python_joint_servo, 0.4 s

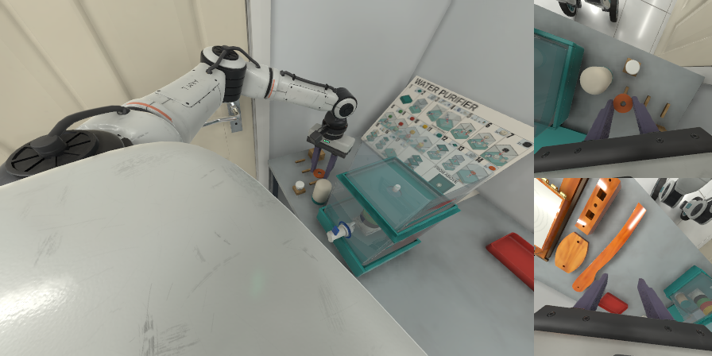R joints 111 64 -100 110 96 -85 29, 468 -298 258, 20 6 -98, -28 96 0, 67. L joints 88 45 -107 73 94 -72 43, 543 335 63, 0 0 -100, -26 97 0, 41. Torso joints 382. Base. Head 54 49. Camera 115 64 568, 38 53 -75, 81 -58 0
right.servo_j([1.938, 1.124, -1.741, 1.919, 1.674, -1.480, 0.509])
right.gripper.move(0.067)
left.servo_j([1.534, 0.793, -1.861, 1.280, 1.636, -1.263, 0.743])
left.gripper.move(0.041)
torso.move(0.382)
base.move(0.000, 0.000, 0.000)
head.move(0.949, 0.854)

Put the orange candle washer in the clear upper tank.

right.servo_j([1.936, 1.125, -1.743, 1.921, 1.671, -1.477, 0.510])
left.servo_j([1.654, 0.691, -1.789, 1.184, 1.691, -1.449, 0.779])
left.gripper.move(0.031)
torso.move(0.384)
